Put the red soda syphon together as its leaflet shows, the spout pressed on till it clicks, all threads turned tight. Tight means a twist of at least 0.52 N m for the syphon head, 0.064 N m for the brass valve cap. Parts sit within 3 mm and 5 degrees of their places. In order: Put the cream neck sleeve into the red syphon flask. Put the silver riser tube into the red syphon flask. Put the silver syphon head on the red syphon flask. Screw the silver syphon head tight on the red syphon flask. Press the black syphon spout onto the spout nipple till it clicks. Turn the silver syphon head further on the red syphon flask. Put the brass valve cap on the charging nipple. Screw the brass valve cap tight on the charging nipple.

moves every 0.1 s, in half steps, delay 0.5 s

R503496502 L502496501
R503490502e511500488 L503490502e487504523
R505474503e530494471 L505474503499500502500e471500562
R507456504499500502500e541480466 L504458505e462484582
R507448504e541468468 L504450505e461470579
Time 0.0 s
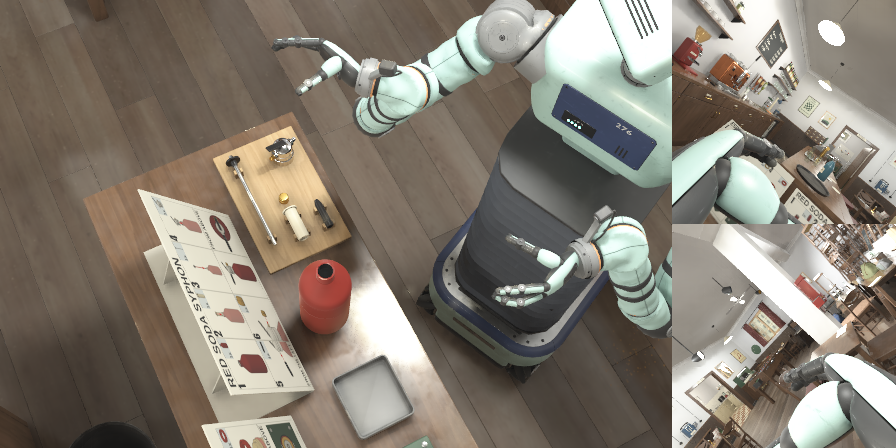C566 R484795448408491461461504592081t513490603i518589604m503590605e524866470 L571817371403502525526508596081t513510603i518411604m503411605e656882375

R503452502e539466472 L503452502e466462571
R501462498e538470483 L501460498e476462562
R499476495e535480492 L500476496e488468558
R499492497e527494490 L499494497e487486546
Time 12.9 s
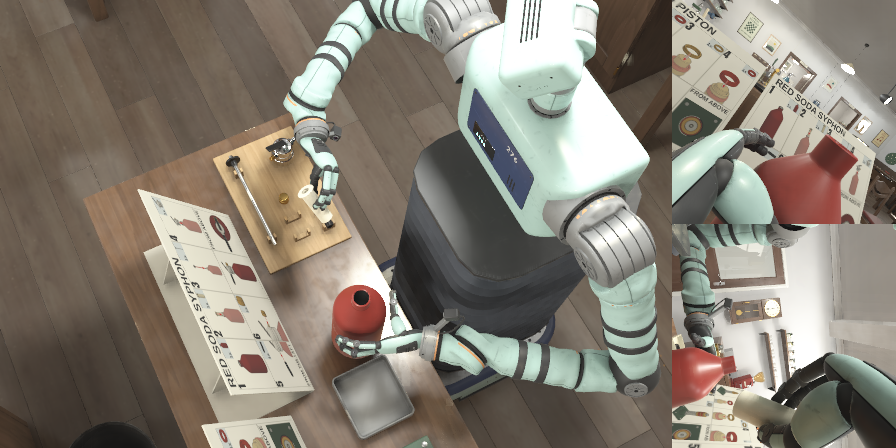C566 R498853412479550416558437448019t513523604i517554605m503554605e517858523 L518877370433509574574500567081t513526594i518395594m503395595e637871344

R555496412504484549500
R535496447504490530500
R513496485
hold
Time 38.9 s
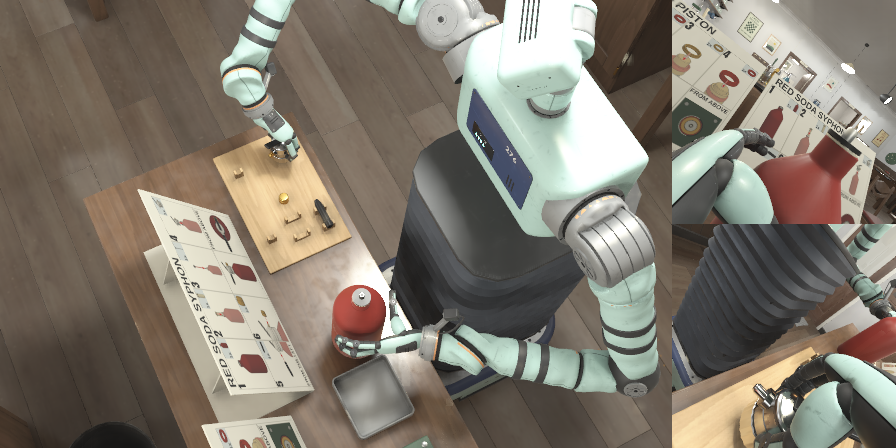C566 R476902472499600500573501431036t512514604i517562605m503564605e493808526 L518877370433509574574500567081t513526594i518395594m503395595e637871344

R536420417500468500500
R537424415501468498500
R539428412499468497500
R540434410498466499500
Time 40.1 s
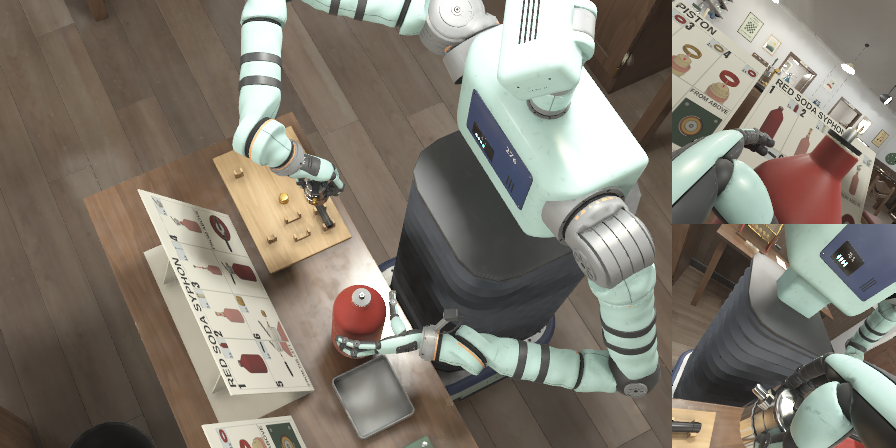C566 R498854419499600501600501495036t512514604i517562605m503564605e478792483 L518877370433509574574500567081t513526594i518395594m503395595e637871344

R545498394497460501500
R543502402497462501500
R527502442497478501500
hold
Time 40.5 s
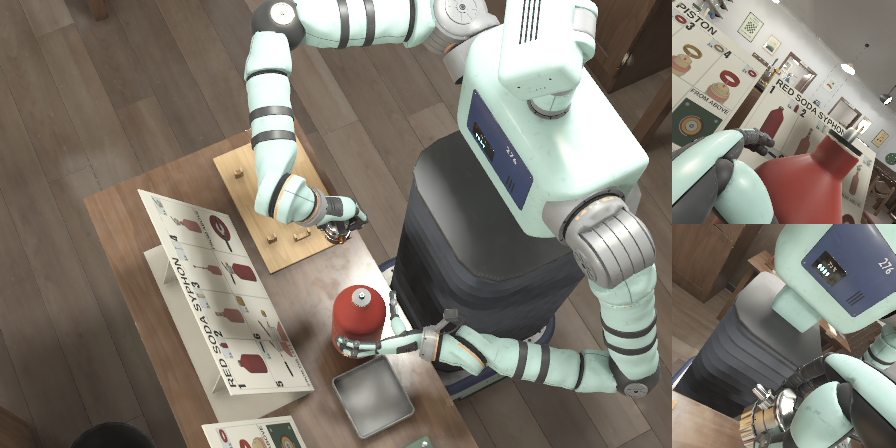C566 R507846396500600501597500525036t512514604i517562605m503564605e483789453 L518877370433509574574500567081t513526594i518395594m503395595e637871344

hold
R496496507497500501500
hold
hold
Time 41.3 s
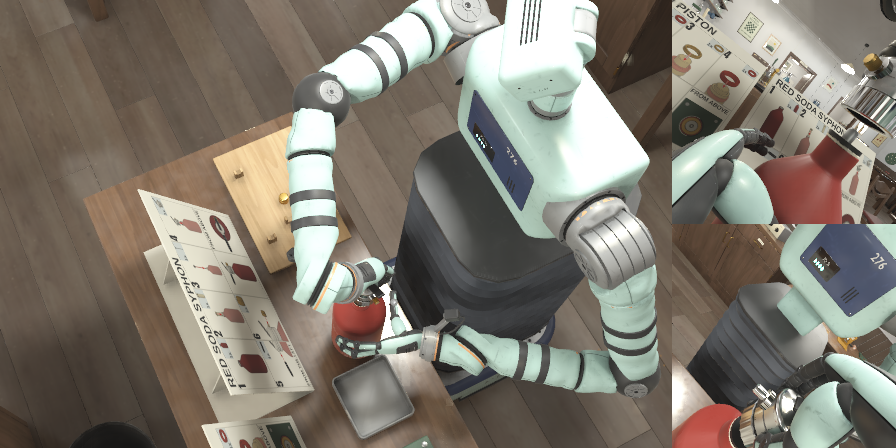C566 R517847373499600500585501552036t512514604i517562605m503564605e498789429 L518877370433509574574500567081t513526594i518395594m503395595e637871344

R497506505
R498508503
R501508503
R501506503
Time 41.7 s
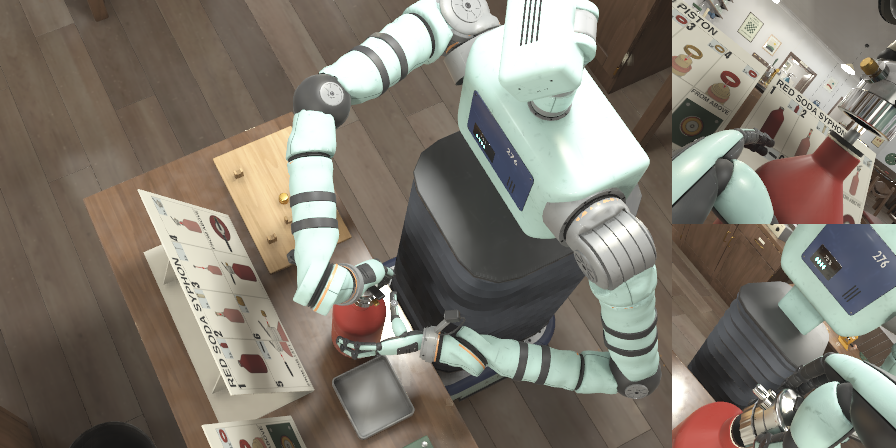C566 R516848373499600500585501552036t512514604i517562605m503564605e497790429 L518877369433509574574500567081t513526594i518395594m503395595e637871344

R500506504
R500508504
R501508503
R501506503
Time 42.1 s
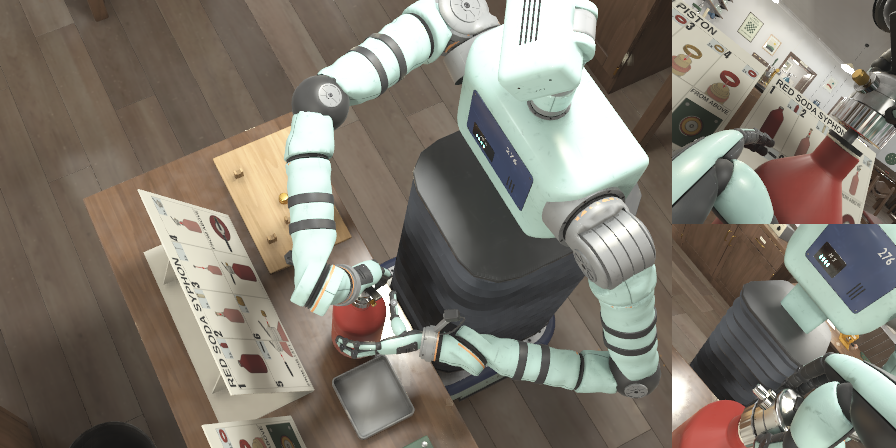C566 R516851373499600500585501552036t512514604i517562605m503564605e497792428 L518877370433509574574500567081t513526594i518395594m503395595e637871344

R502506504
R502510504
R501496503
hold
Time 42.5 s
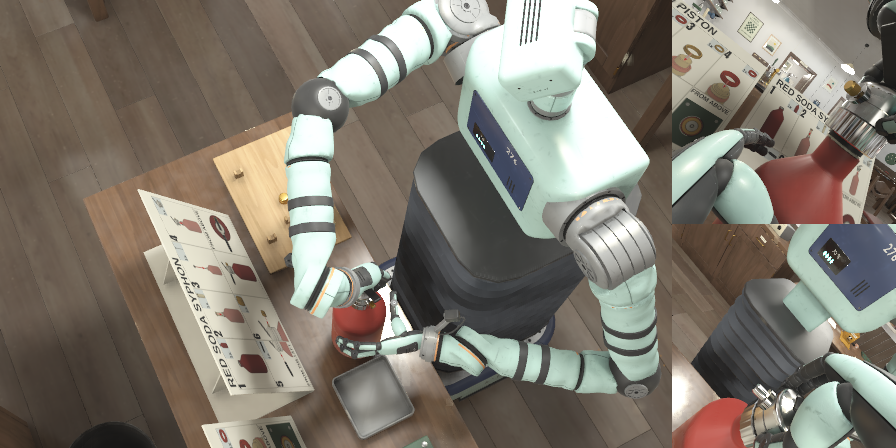C566 R515853373499600500585501552036t512514604i517562605m503564605e497793428 L518877370433509574574500567081t513526594i518395594m503395595e637871344

hold
hold
hold
hold
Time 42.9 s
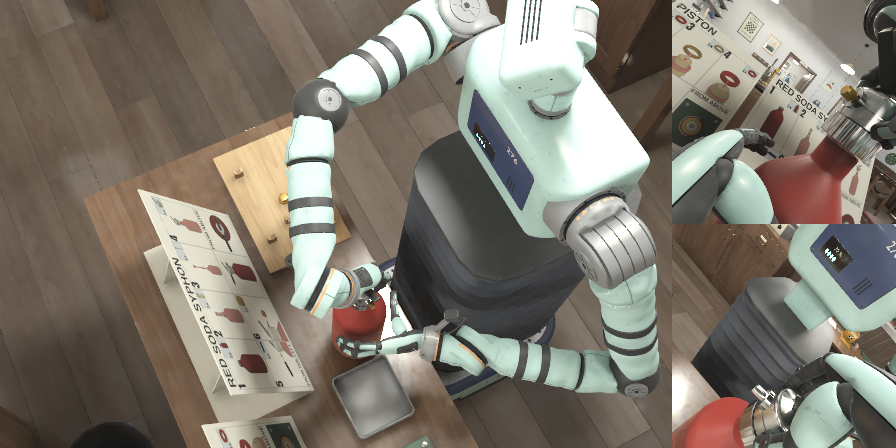C566 R516854373500600500585500552036t512514604i517562605m503563605e497794428 L518877370433509574574500567081t513526594i518395594m503395595e637871344

R501496503
hold
R501500503t503523495
R502504504
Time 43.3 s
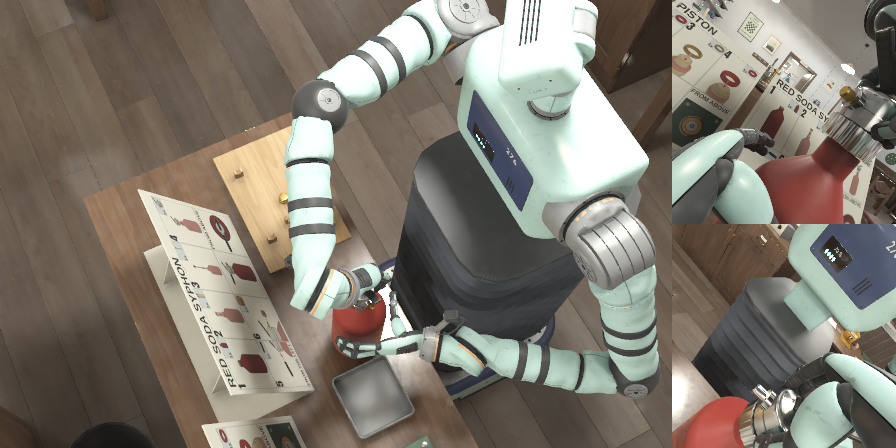C566 R516854373499600500585501552036t512514604i517562605m503563605e497794428 L518877370433509574574500567081t513526594i518395594m503395595e637871344

R501506505
R501510505
hold
R501496503
R499496502i500488497m501494500
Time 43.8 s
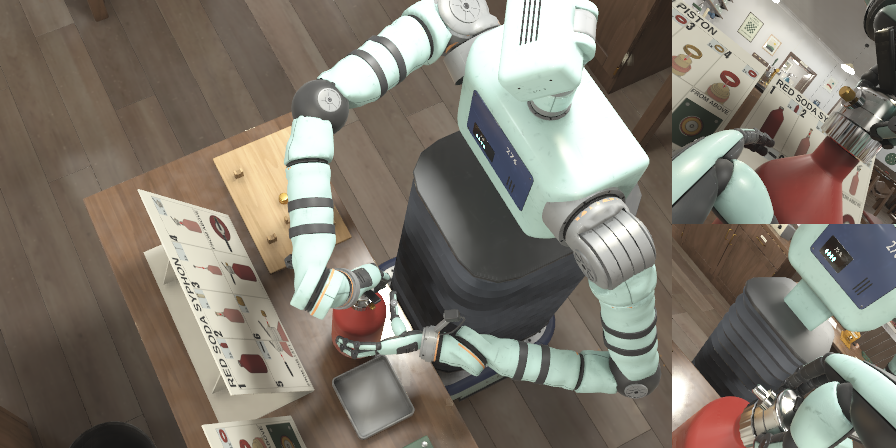C566 R516854373499600500585501552036t512514604i517562605m503563605e497794428 L518877370433509574574500567081t513526594i518395594m503395595e637871344

hold
hold
hold
hold
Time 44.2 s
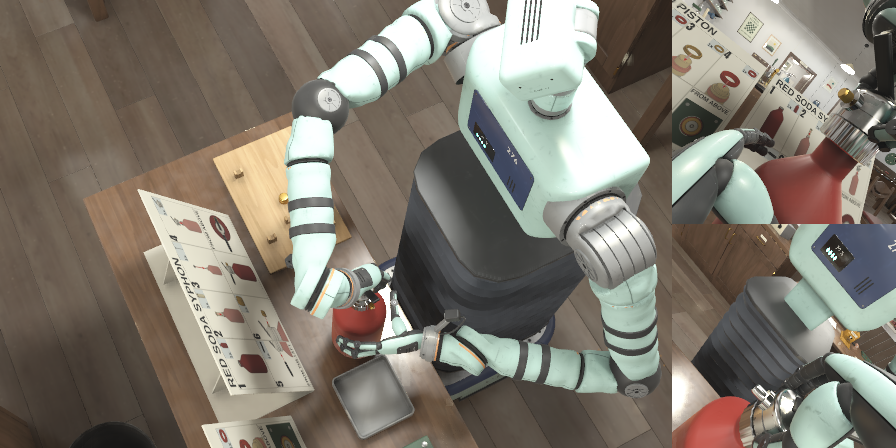C566 R516854373500600500585501552036t513513605i517561605m503563604e497794428 L518877370433509574574500567081t513526594i518395594m503395595e637871344

hold
R501504503
R502508504
R501512505
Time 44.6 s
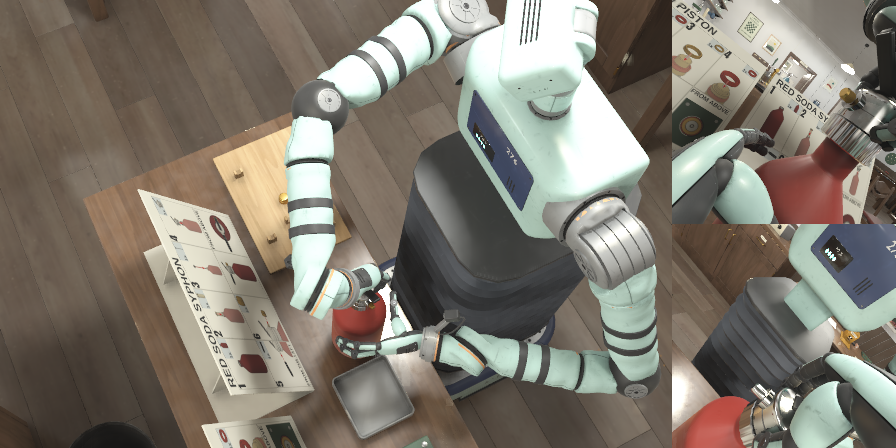C566 R516854373500600500585501552036t513514605i518562605m504564605e497794428 L518877370433509574574500567081t513526594i518395594m503395595e637871344

hold
R499496502
hold
Rt501522495i499486497m500492498
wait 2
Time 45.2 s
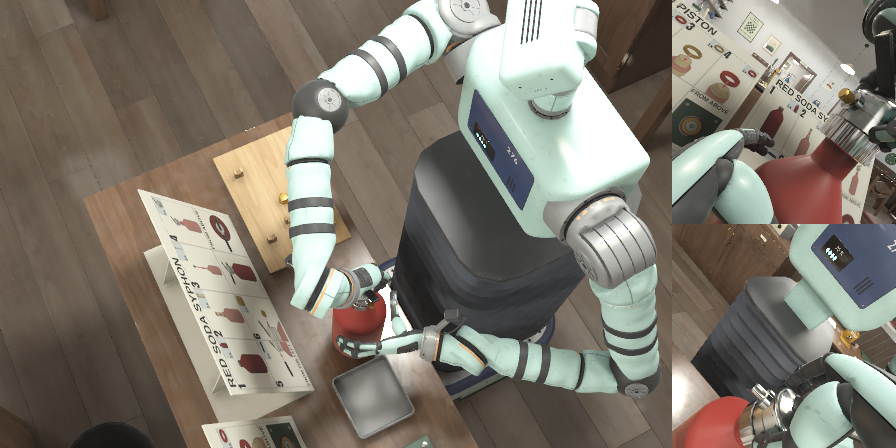C566 R516854373500600500585500552036t513513605i518561605m504563604e497794428 L518877370433509574574500567081t513526594i518395594m503395595e637871344

hold
hold
R502498504
R501498505
R501500505
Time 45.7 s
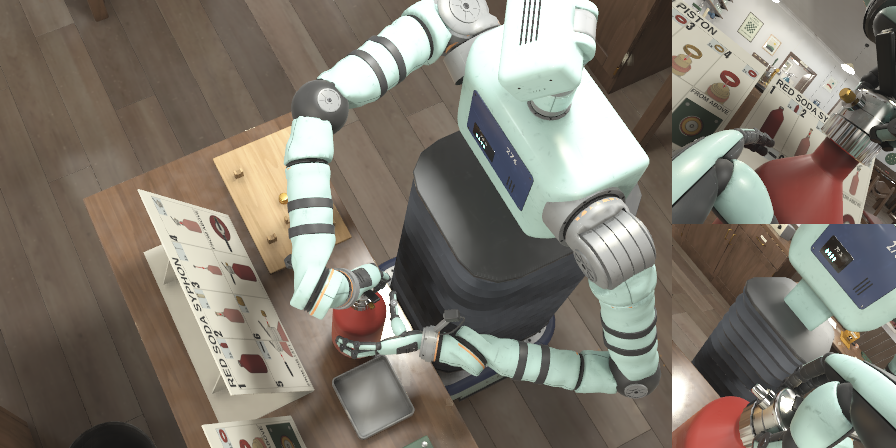C566 R516854373499600500585501552036t513514605i518562605m504563605e497794428 L518877370433509574574500567081t513526594i518395594m503395595e637871344

R501504505
R501508505
R501510503
R501510503
R499496502500500500500
R499496502
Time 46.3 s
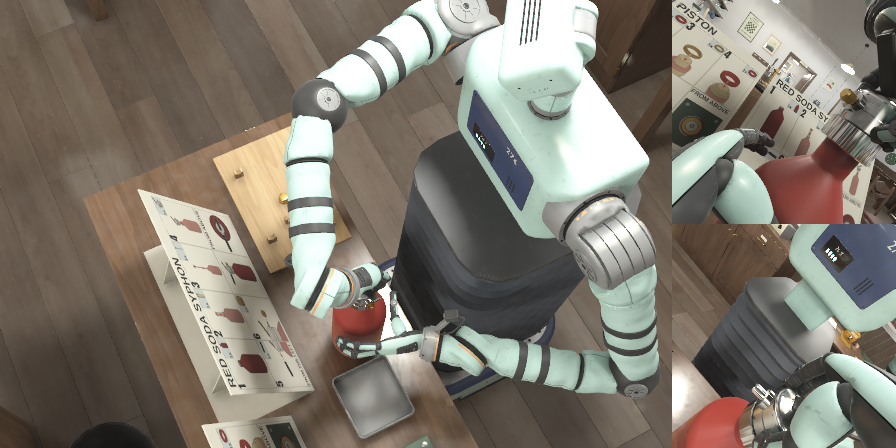C566 R516854373499600500585501552036t513514605i518562605m504563605e497794429 L518877370433509574574500567081t513526594i518395594m503395595e637871344

hold
R502498504
hold
hold
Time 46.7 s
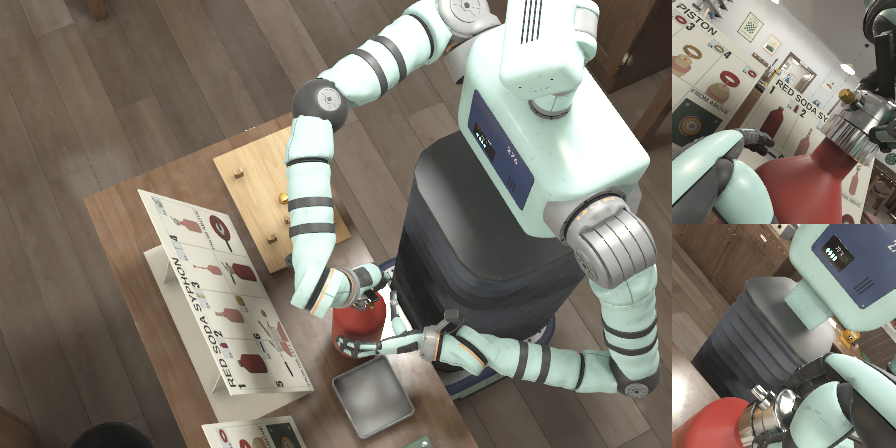C566 R516854373500600500585500552036t513513605i518561605m503563604e497794429 L518877370433509574574500567081t513526594i518395594m503395595e637871344

hold
hold
R502494504t503524495
R501494505
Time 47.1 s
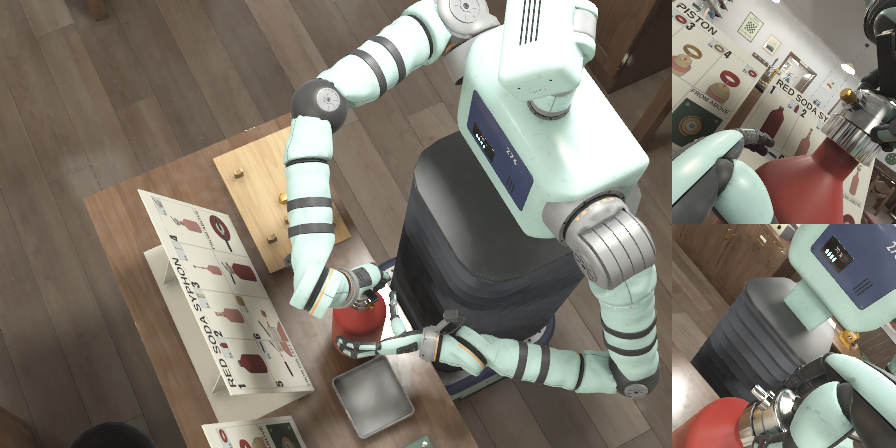C566 R516854373500600500585500552036t513513605i518561605m504563605e497794429 L518877370433509574574500567081t513526594i518395594m503395595e637871344

hold
hold
hold
R501500505
R502506504
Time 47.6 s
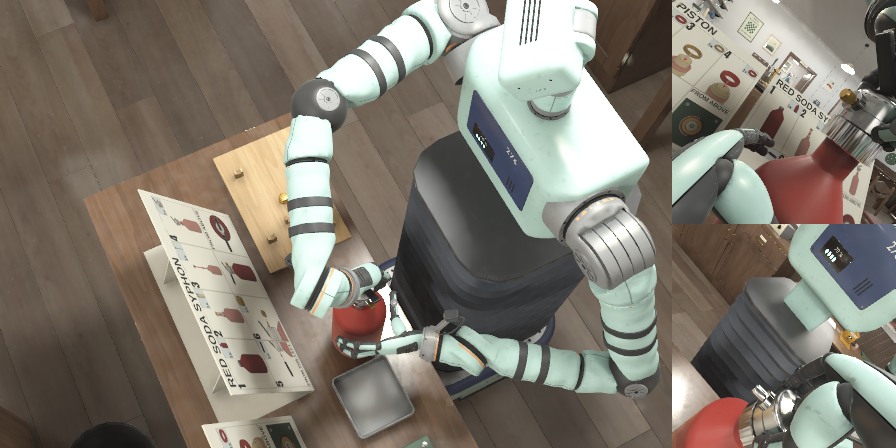C566 R516854373500600500585500552036t513514605i518561605m504563605e496794429 L518877370433509574574500567081t513526594i518395594m503395595e637871344

R501508503
R501510503
hold
R500506500501498503500t500523494m500493499
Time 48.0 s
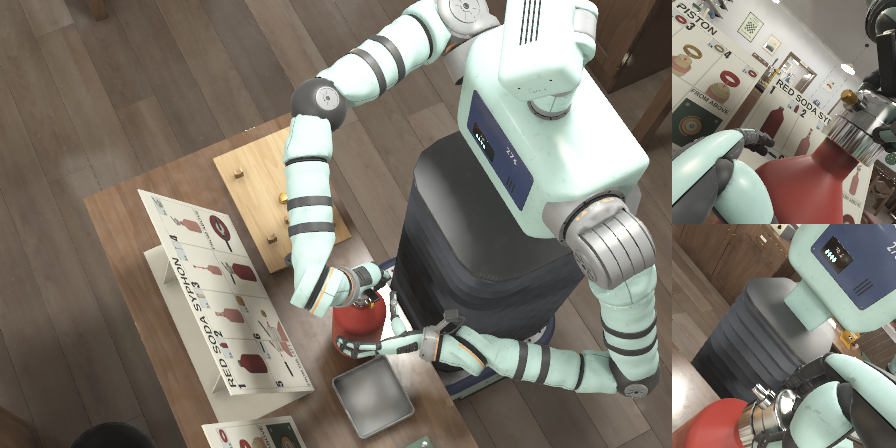C566 R516854374500600500585500552036t513514605i518562605m504563605e496794429 L518877370433509574574500567081t513526594i518395594m503395595e637871344

R500496500499500502500
hold
R501500503500500500500
hold
